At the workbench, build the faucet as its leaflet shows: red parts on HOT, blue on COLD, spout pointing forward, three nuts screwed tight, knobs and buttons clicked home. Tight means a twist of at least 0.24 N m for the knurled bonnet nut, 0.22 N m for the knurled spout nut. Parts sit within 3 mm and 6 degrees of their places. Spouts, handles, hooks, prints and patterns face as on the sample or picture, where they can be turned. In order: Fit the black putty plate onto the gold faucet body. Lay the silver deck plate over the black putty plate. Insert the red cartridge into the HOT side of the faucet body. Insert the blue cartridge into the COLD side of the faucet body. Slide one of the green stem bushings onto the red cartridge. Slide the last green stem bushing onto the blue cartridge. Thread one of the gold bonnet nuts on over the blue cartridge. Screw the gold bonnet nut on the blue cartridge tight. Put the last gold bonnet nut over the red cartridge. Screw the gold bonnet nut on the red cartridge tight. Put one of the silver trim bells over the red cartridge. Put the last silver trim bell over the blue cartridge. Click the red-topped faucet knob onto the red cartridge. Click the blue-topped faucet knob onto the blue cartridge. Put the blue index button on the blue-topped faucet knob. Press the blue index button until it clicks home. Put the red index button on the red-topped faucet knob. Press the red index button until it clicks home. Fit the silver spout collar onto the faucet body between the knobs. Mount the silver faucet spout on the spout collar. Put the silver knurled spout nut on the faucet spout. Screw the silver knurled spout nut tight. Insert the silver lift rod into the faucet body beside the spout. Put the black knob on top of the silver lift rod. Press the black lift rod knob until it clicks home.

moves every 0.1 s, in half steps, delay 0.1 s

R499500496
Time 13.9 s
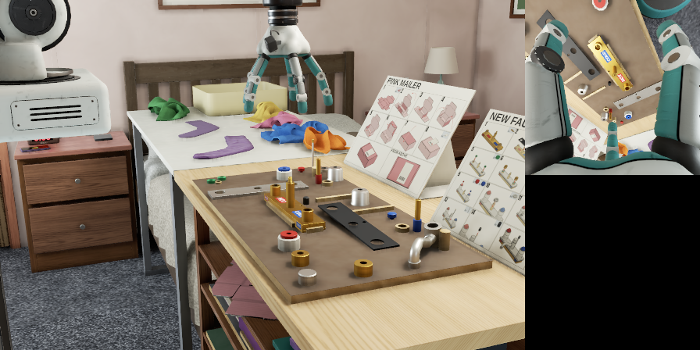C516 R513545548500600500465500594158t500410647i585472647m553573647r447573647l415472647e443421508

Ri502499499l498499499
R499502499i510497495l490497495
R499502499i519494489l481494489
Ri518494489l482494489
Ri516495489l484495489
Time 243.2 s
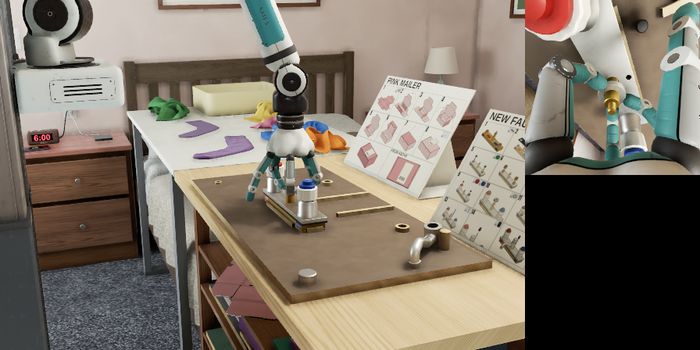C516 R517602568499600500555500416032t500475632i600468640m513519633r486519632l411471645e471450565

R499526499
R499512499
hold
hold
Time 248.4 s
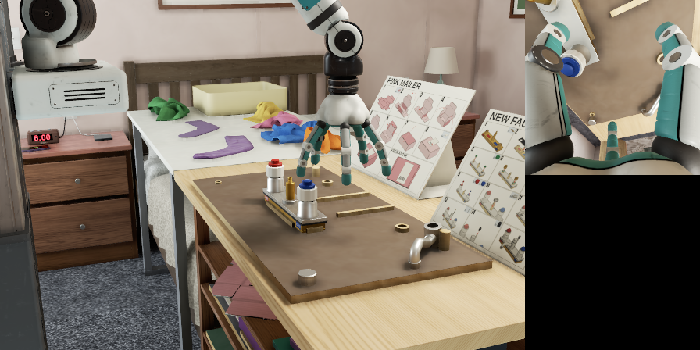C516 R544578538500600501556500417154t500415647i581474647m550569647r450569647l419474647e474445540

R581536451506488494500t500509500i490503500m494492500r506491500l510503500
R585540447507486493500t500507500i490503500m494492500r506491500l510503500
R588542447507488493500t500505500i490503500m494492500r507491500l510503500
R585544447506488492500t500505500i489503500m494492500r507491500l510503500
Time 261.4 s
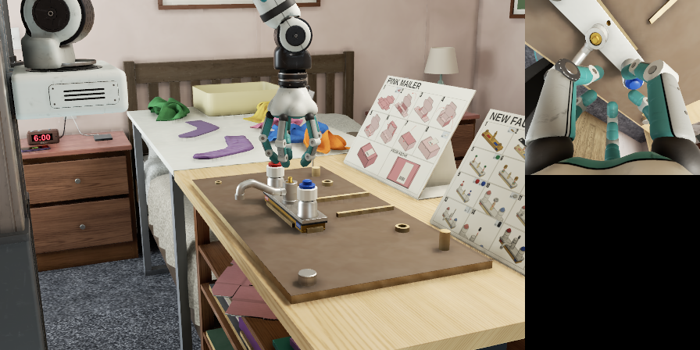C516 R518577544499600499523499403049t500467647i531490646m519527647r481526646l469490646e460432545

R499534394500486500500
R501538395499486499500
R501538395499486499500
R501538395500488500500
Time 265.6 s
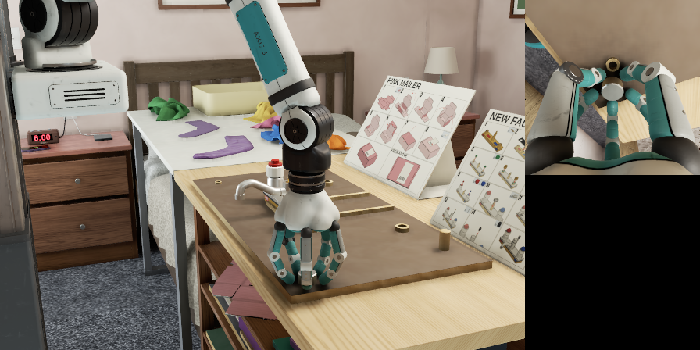C516 R520609478500600500550500414037t500474647i527491647m515521647r484522647l474491647e473460504

Rt500505500i496502500m496495500r503496500l505502500
Rt500505500i495501500m496495500r503496500l506502500
Rt500505500i495501500m496495499r503496500l506502499
Rt500501500i495501500m499499499r503496500l506502500
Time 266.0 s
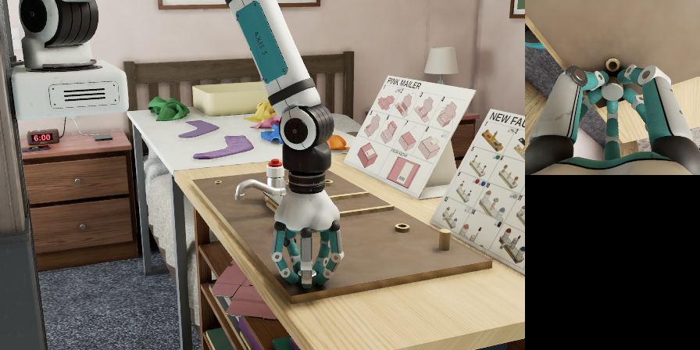C516 R520609478500600500550500414028t500478647i522493647m512518648r487518647l478493647e473460504

Rt500500499i495502500r503496500l501500499
Rt500504499i498501499m497495498r502498499l504501498
Rt500508497i493502496m494491495r504494496l509503495
Rt500511495i489504493m491487493r507490493l513504493
Rt500511495i488504494r508489493l514505493
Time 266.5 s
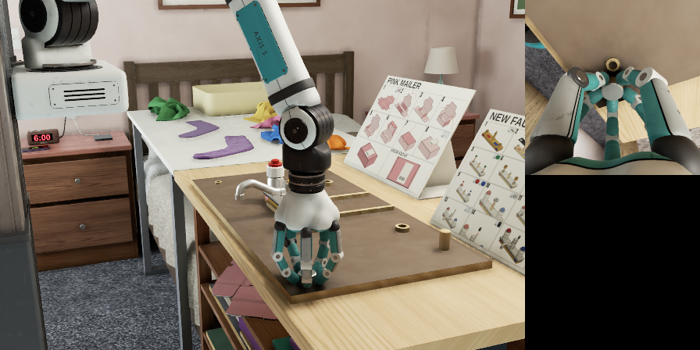C516 R520609478500600500550500414026t500479647i520493646m512517647r488517647l479494647e473460504

R497494500500498500500m491487493l514504493
R497484500500496500500
R499466507500490500500i489504494
R498448518500482500500
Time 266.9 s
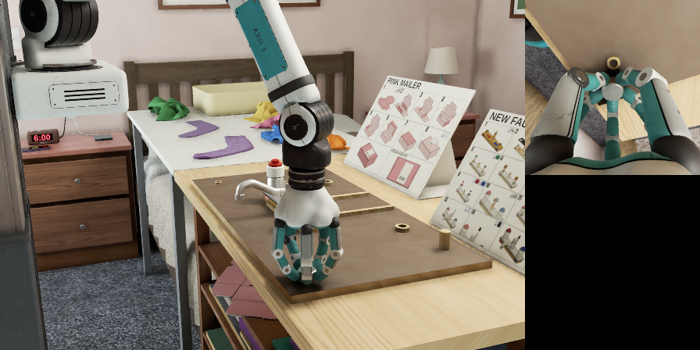C516 R520605478500600501554500416025t500479647i520493646m512517647r488517647l480494647e472457505

R497436537500472500500
R497434557500466500500
R495442575500464500500
R495454586500464500500
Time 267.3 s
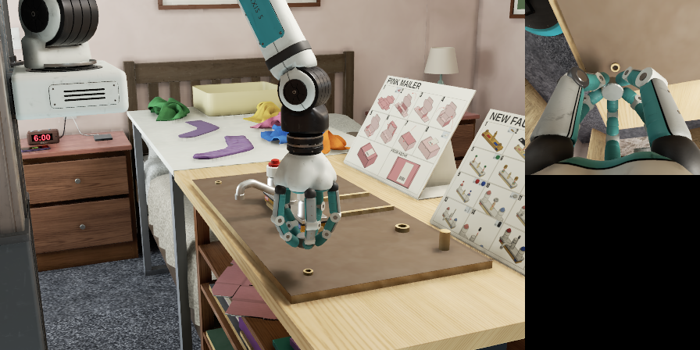C516 R520592489500600500572500430025t500479647i520493646m512517647r488517647l480494647e468446514

R496464593500464500500
R496472596500464500500
R496478596500464500500
R496480596501464501500l513502493
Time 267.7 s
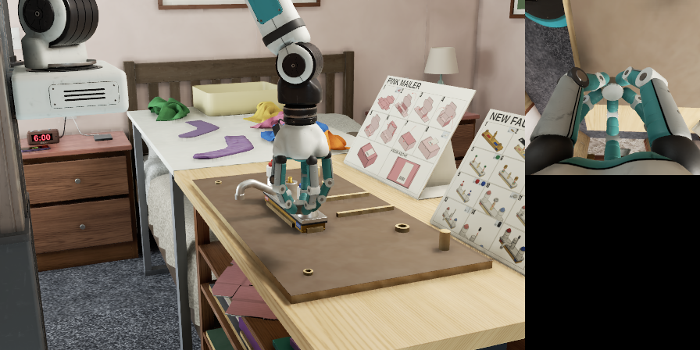C516 R519585510500600499588499452025t500479647i520493646m512517647r488517647l480494647e465438526

R496482596501462501500
R496482596501462499500
R495482598501464499500
R496482596500464500500
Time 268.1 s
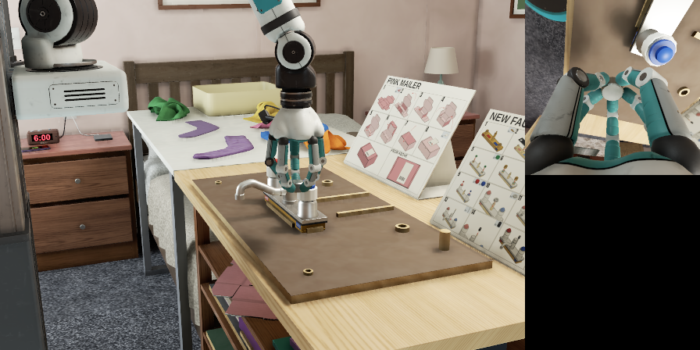C516 R518581530501600500597499478025t500479647i520493646m512517647r488517647l480493646e463434537

R496484596501464501500
R498486598503464500500
R495490598503464500500
R495498598500462500500
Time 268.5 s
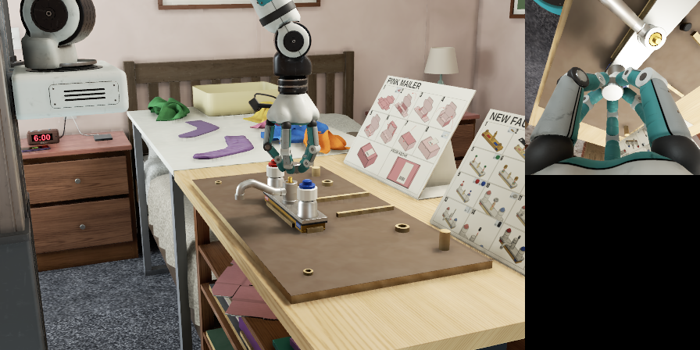C516 R518578552500600500600500505025t500479647i520493646m512517647r488517647l480493646e460432547

R496510588500466500500
R498528572500470500500
R498534547503476500500
R498532521503486500500
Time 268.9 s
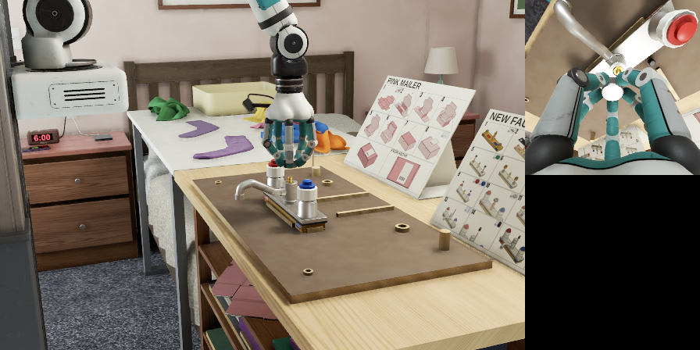C516 R517582567500600500596500527025t500479647i520493646m512517647r488517647l480493646e463435556

R499522504501494499500
hold
R499502499
Rr507489493l513503494
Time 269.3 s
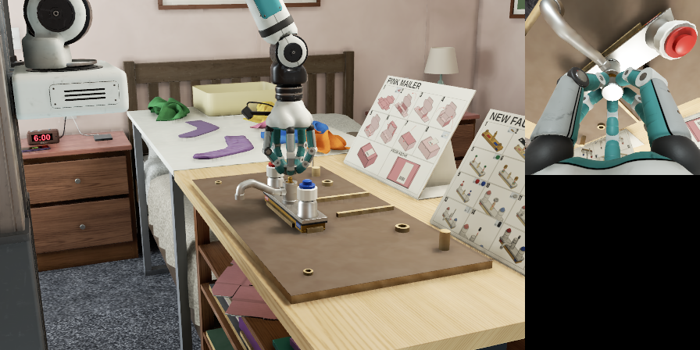C516 R517585568500600500595500530025t500479647i520493646m512517647r488517647l480493646e464436556

hold
hold
hold
R499502496
hold
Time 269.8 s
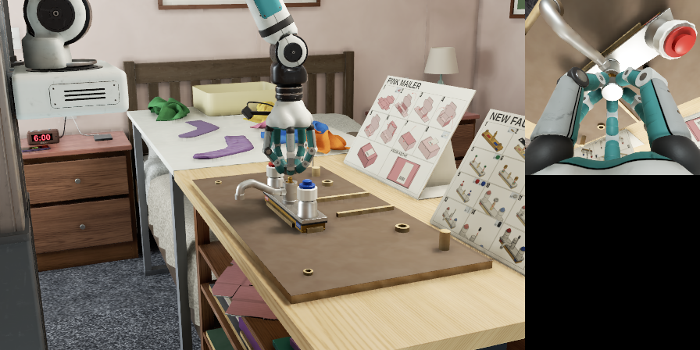C516 R517585568500600500596499530025t500479647i520493646m512517647r488516646l480493647e464436556

hold
hold
R497504497
R497508497
R500512497
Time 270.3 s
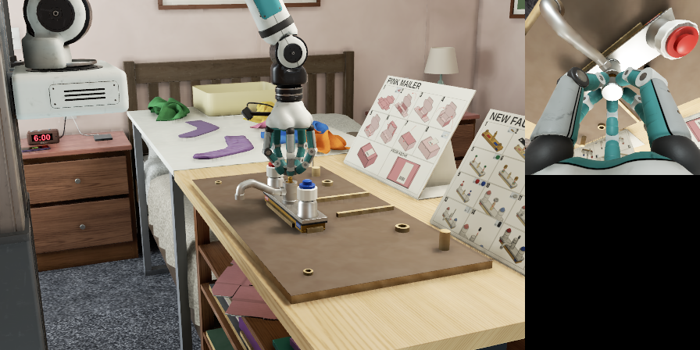C516 R517586568500600500596500530025t500479647i520493646m512517647r488516646l480493647e465437556

R500514497
R499514499
R499514499
hold
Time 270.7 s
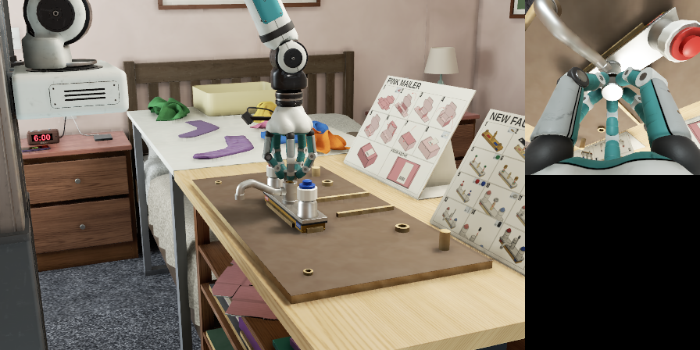C516 R517588568500600500596500530025t500479647i520493646m512517647r488516646l480493647e467439557

hold
hold
R499500499500516500500t500512494i487504493m491486491r508489493l514504493
R499500499500534500500i486504493m490485491r508488493l515504493
